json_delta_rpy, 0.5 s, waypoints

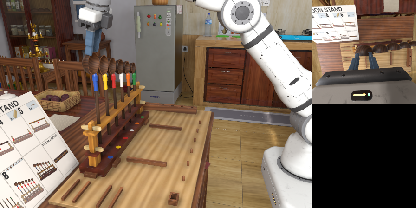R 726 40 411, 26 -11 -96, -9 -99 9, 28. Base. Camera 393 785 542, 17 -92 -36, -98 -18 -1

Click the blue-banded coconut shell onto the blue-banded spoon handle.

{"arm": {"position": {"x": 2.2, "y": -4.2, "z": 6.3}, "rotation": {"roll": 5.1, "pitch": -0.6, "yaw": 0.2}, "grip": 0.16}, "base": {"forward": 0.2, "left": 0.0, "turn_left": 0.0}}
